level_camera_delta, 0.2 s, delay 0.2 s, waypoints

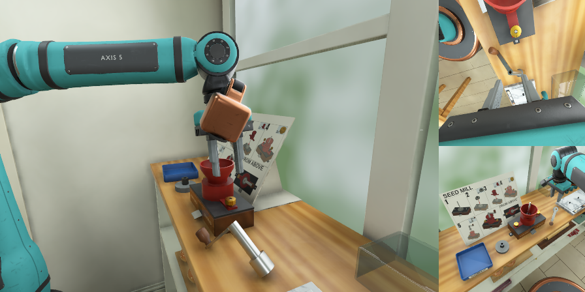R 13 149 448, 7 98 -18, 94 -1 33, 40. Camera 334, -1 22 98, 100 3 0

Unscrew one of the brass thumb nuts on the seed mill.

R500450550516602499500
